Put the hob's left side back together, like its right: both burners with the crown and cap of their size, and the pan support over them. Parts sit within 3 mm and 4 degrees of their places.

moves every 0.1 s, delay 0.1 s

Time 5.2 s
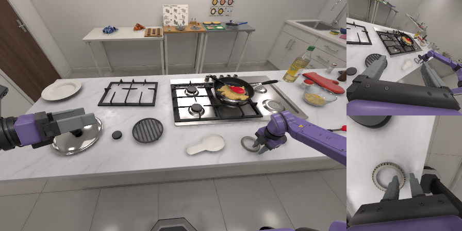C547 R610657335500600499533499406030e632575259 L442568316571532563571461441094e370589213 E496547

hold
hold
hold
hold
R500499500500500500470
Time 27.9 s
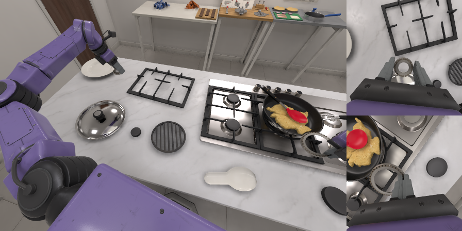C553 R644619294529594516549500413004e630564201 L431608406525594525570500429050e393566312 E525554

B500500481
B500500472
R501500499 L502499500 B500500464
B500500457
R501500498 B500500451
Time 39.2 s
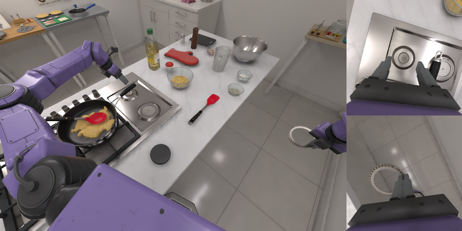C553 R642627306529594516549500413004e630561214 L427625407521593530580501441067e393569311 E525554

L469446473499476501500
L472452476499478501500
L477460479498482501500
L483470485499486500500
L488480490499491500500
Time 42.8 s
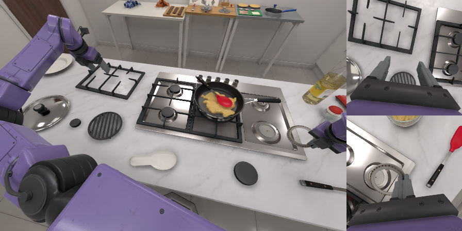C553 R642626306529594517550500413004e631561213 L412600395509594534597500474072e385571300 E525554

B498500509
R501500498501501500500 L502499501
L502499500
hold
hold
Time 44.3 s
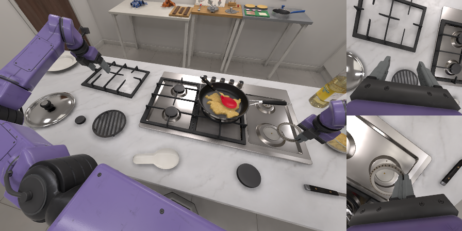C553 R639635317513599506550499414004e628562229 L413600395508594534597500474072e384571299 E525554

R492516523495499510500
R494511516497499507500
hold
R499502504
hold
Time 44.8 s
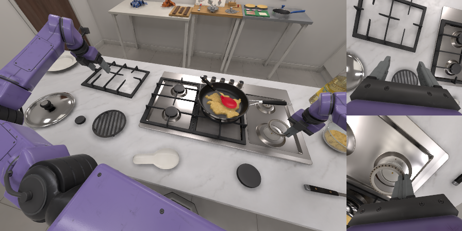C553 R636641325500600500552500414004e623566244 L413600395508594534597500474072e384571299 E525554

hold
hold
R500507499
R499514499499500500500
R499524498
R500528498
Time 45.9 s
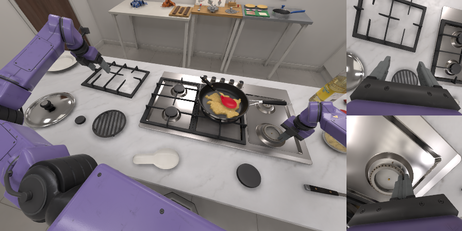C553 R636653325500600499552499414004e622572246 L413600395509594534597500474072e384571299 E525554

R500503500
hold
R500500500
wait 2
R500500500500500501518 L496503496500498500500
R500499500 L492507491500495500500
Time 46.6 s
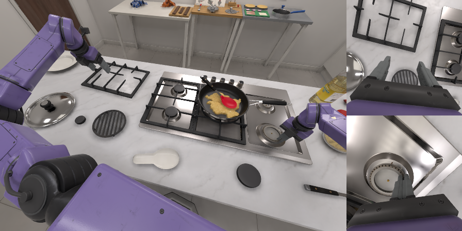C553 R636654325500600500552499414004e622573247 L413600395509594534597500474072e384571299 E525554

R500493500 L484514483500491500500
R500485499 L476521477500487500500
R499473497501499499500 L468528469500483500500
R496464494503496497500 L462533462499479500500
R491459486506490494500 L458536458499477500500
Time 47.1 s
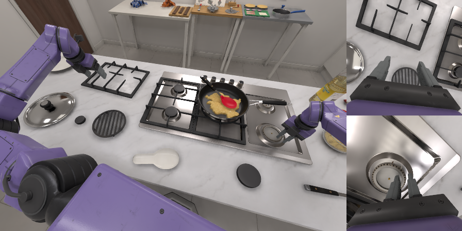C553 R636650325500600500552500414022e622571246 L406606388504594535599501487072e380576291 E525554

R486459477509484490500 L457538455499476499500
R482461470511479488500 L456539455499476499500
R480463468512478487500 L456538455499476500500
R481467471511479488500 L457538456499476500500
R484473476510482490514 L459537458499477500500
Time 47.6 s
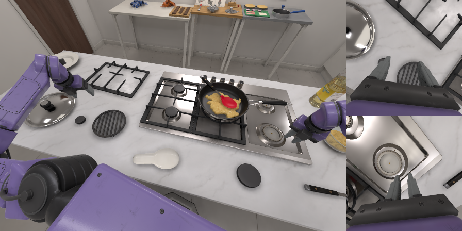C553 R631634316512598514569502428022e629562227 L388622371493594533598499521072e377587272 E525554

R488481483507487493500 L464535462499479500500
R492488489504491495500 L469530469500483500500
R496494494 L478523477500487500500
R498498498501498499500 L485516485500491500500
R499499500 L493509492
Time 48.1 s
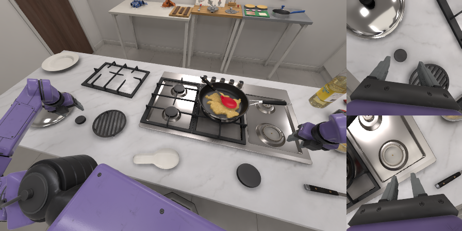C553 R626626309519595526581500442036e631561213 L373636356485594530588499547072e378594257 E525554

hold
L499501499
hold
hold
L499505503
L497511506
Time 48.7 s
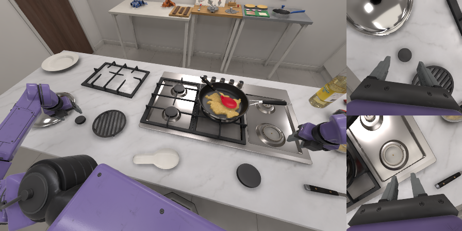C553 R625625309518594527582501442036e630561212 L371638354483594529586499551072e379595254 E525554

L495520511500500501500
L493527515
L493530515
L494529513
L496526509
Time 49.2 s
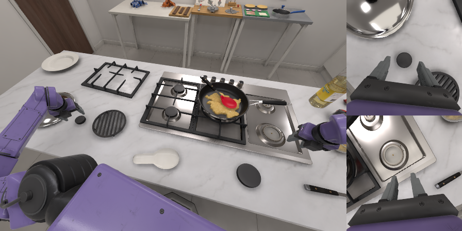C553 R625625309518594527582501442036e630561212 L369646358483594529586500551072e379597259 E525554

L498522505
L499519502
L500515501
L500510500
L500505500
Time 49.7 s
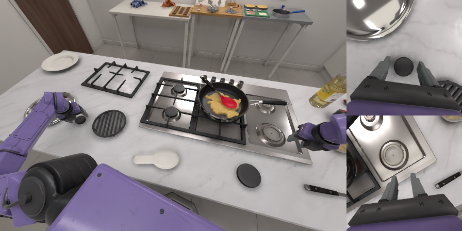C553 R625625309518594527582501442036e630561212 L368655361483594529586500551072e380599261 E525554

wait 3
L500500500500500500460
L500500500500500500460
L500500500500500500460
hold
hold
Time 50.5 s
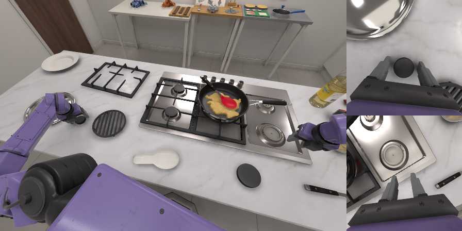C553 R625625309518594527582501442036e630561212 L368657361483594529586500551072e380600261 E525554

L500500500500500500460
L500500500500500500490
L500500500500500500490
L500500500500500500490
hold
L500496500
L500490500
L501480500
L503469500500502500500
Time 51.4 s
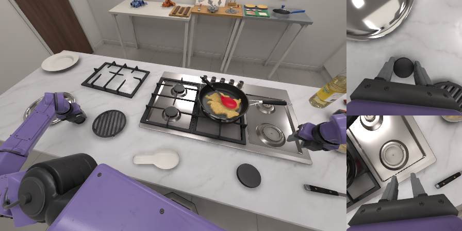C553 R625625309519594527582501442036e631561212 L368655361483594529586500551052e380599261 E525554

L507458502500508500500
L515451503499515500500
L526450506499523500500
L539453509499529500500
L550459511499533500500
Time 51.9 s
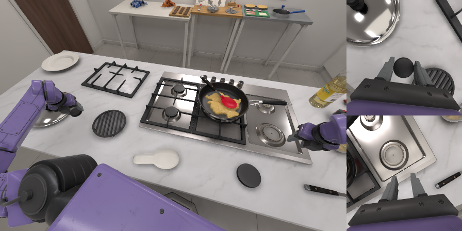C553 R625625309519594527582501442036e631561213 L374638362488594531594500535052e378594261 E525554

L559465512499534500500
L564470513499535500500
L567473513500535499500
L568475513500535499500
L569475513500535499500
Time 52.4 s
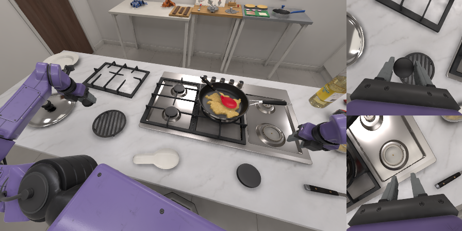C553 R625625309519594527582501442036e630561212 L398624367503595532599501487052e376588268 E525554

L569476513500535500500
L569476512499535500500
L567478512499534500500
L564479511500532499500
L557481510500528499500
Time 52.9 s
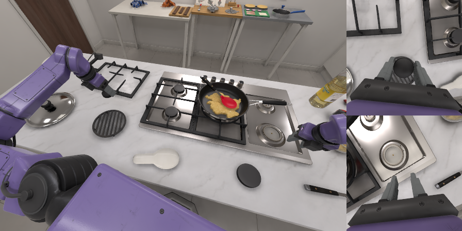C553 R625625309519594527582501442036e630561212 L426614372518595526581501442052e378581283 E525554

L548484508500524499500
L537487507500518499500
L526491505500513499500
L516494503500508500500
hold
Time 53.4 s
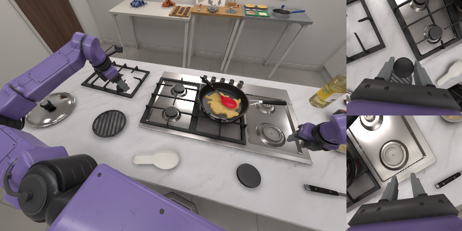C553 R625625309519594527582501442036e630561212 L444609375525595519560500420052e382574296 E525554

hold
hold
hold
B501500498
B502500491
B505500479
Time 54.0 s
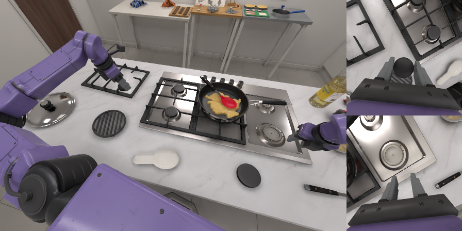C553 R625625309519594527582501442036e631561213 L445608375526595519559500419052e383573297 E525554

R501501499 L502500500 B508500466
R502501499 B511500455
B513499445
R502501499 L502500501 B515499436
B516499428
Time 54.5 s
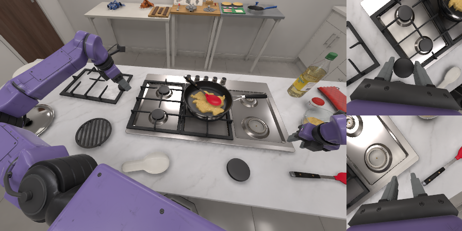C553 R626625309519594527582500442036e630561215 L445608375526595519559500419052e381573294 E525554

R501500499 L501500500 B518499423
B519498417
L502499500 B520498414
L502499500500501500500 B521498413
R501500499 B521498414
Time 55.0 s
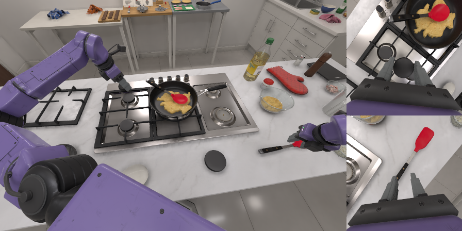C553 R626625308519595527582501442036e630561215 L446608375526595518559500419052e381573293 E525554

B520498415
B519498418
B518499425
B517499431
L499500500 B514499439
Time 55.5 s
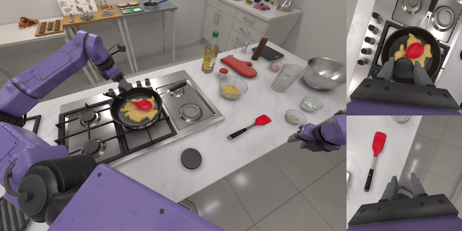C553 R626626308518595527582501442036e630561214 L445608375526595518558500418052e381572295 E525554

B512499446
R499499500 B510499458
L498499498 B508499469
B505500481
R499500501
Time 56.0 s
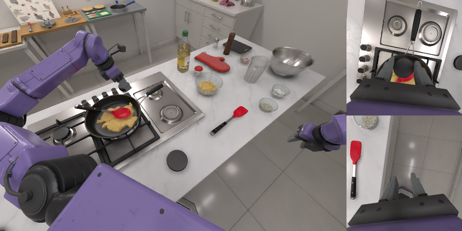C553 R626626309518595527582501442036e630561213 L445608375526595518558500419052e382572297 E525554

R498499501 L497500499500499499500
hold
hold
hold
R501501500
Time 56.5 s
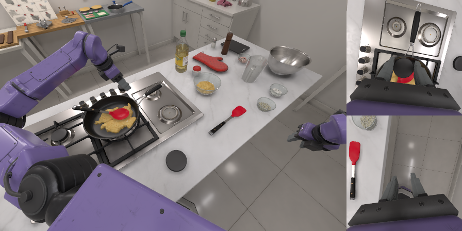C553 R626625309519594527582501442036e631561213 L445608375526595518559499419052e383573298 E525554

hold
hold
hold
L503501505
L507502511
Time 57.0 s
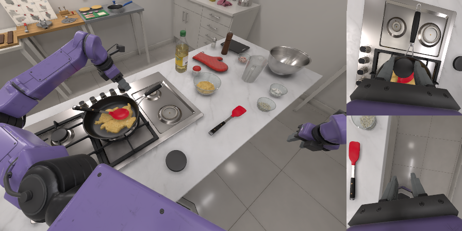C553 R626625309519594527582501442036e631561212 L445608375526595518559499419052e383573297 E525554

L513505522
L519507531
L525510542501500500500
L530514549
L532521553
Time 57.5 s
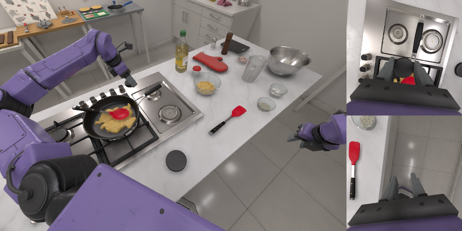C553 R626625309519594527582501442036e631561212 L452611386526595518558499419052e388568306 E525554

L531529551502500499500
L527540544
L521548535502501499500
L514550524
L508545515
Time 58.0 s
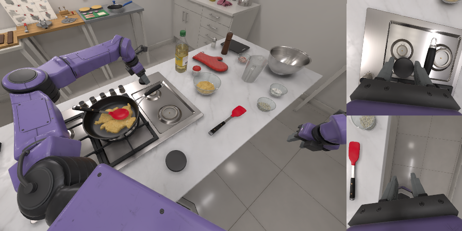C553 R625626309519594527582501442036e630561212 L463626404527595518558500418052e404564321 E525554

L505534508
L502524504
L501513502
hold
hold
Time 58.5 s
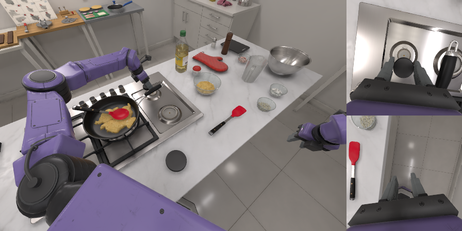C553 R626626309518594527582501442036e630561212 L465638408527594519558500418052e410568325 E525554

hold
L503504501
L506510503
L510518506500500499500
L512524508
L512525508
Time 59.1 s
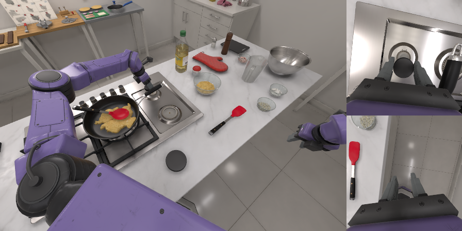C553 R626625309519594527582501442036e630561212 L467642409527594519558500418052e412569327 E525554

L510522506
L507517504
L504513502
L502511501
L500509501
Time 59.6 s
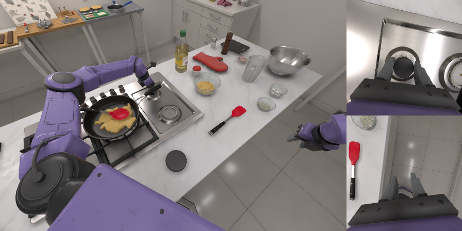C553 R626626309518594527582501442036e630561212 L470650411528594519558500418052e417573330 E525554

L500506500
hold
hold
hold
hold
L500500500500500500516
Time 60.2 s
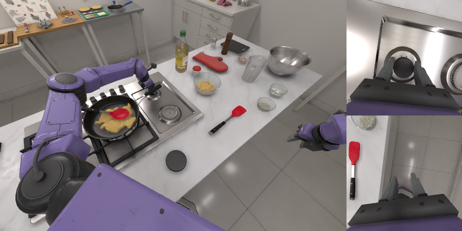C553 R626626309518594527582501442036e630561212 L470652411528594519558500418052e418574330 E525554

hold
hold
L500496500
L500489500
L500478500
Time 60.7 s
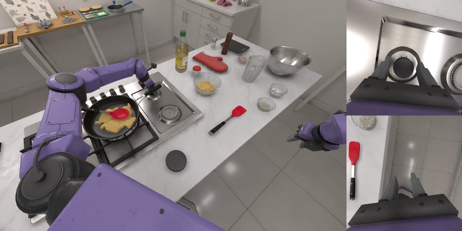C553 R626626309518594527582501442036e630561212 L470651411528594519558500418068e418574330 E525554

L499467499500499500500
L496456496500498500500
L493446493500496500500
L487439488500494501500
L482437483500492501500
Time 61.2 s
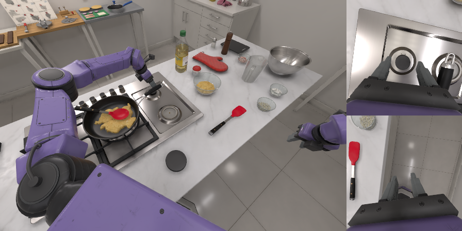C553 R626626309518595527582501442036e630561212 L469636410527594521560500420068e414568328 E525554

L472444475499491501500
L463456466499490500526
L455471457499490500500
L451485451499490500500
L459494445498490501500
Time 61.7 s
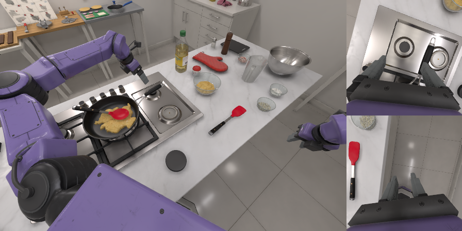C553 R625626309518595527582501442036e630561212 L456616398524594524570501428094e398563317 E525554

L475498440498489501500
L502499441498489501500
L529499447498489501500
L549499455499490501500
L558500461499491501500
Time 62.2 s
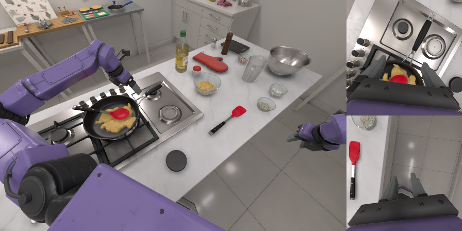C553 R626625309519594527582501442036e631561213 L453614375519594526580500440094e385572300 E525554

L556500467499492500500
L549500472499493500500
L538500478499495500500
L528500484499497500500e513492516
L517500490
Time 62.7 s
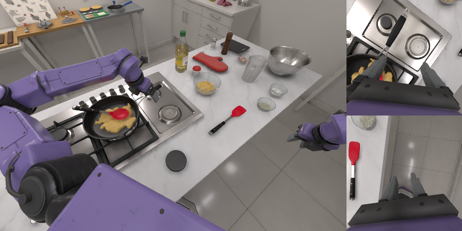C553 R626626309519594527582501442036e630561212 L473614363515595528586501449094e390566307 E525554

hold
hold
hold
L500500500
B496500495
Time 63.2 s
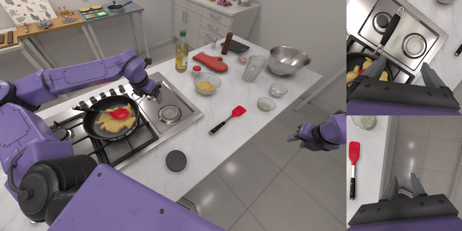C553 R626625309519594527582501442036e631561212 L476614361516595527586500450094e392565310 E525554

B486500483
B472501466
R500498495 L500498496 B459502450
B448503438
R500497493 L501497495 B440504430
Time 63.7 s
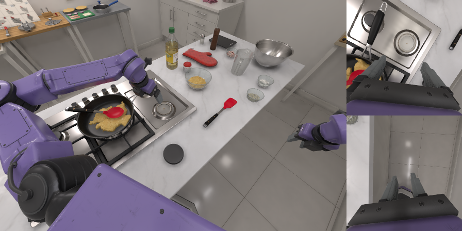C553 R626626308518595526581500442036e631561216 L476615361516595527586500449094e391565309 E525554

B436504425
B437504425
B442504430
B449503438
B460502453
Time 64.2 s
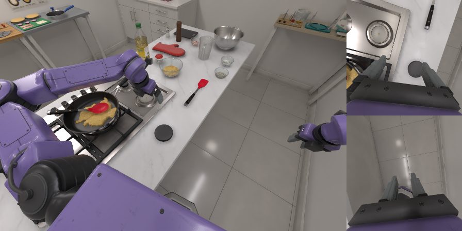C553 R626625309518594527582501442036e632561218 L477614362516595527586500449094e391565311 E525554

R500501503 L499501502 B473501470
B488501486
R499502507 L498502504
hold
hold
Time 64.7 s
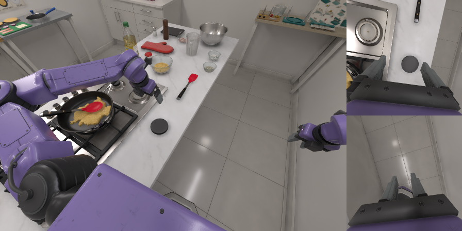C553 R626625309519594527582501442036e631561212 L476614361516595527586500449094e392565310 E525554

hold
hold
hold
L500501501
hold
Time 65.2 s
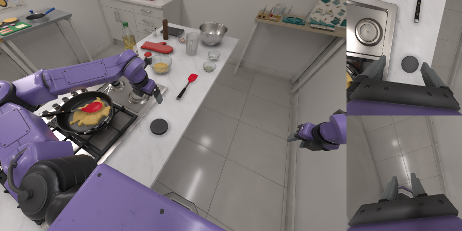C553 R626625309518594527582501442036e630561213 L476614361516595527586500449094e392565310 E525554

hold
hold
hold
L501504496 B500500500
L501511492498499501500
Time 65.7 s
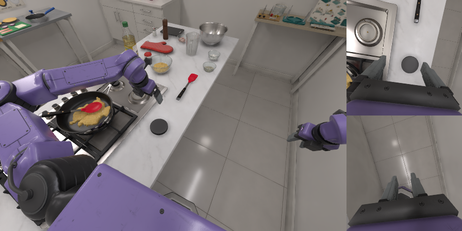C553 R626625309518594527582501442036e630561213 L476614361516595527586500449094e392565310 E525554

L503521484497498502500
L504529476495496502500
L506538468494496503500
L506544463493495503500
L506543464494496503500
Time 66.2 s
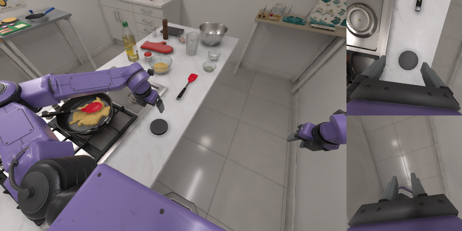C553 R626625309518594527582501442036e630561213 L477625353512597522588500453094e392566311 E525554

L505539468494496503500
L504528476496497502500
L503520483497498501500
L501510490
L500505495499499500500
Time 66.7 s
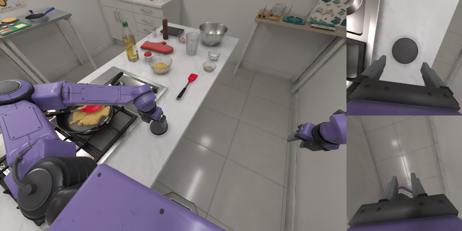C553 R626626309518594527582501442036e630561212 L479638342508598516590500457094e395567314 E525554

hold
L500500500
hold
hold
hold
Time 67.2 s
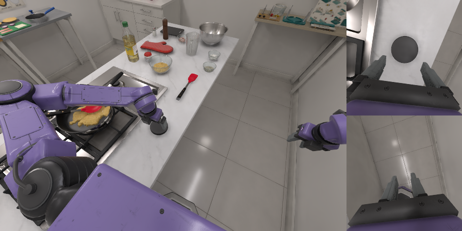C553 R626626309518594527582501442036e630561212 L479639341508598516591500458094e395567314 E525554

L499506499498501501500
L498513497496501502500
L497524495492501504500
L497530494489500505500
L497531494489500505500
L497528495491500504500
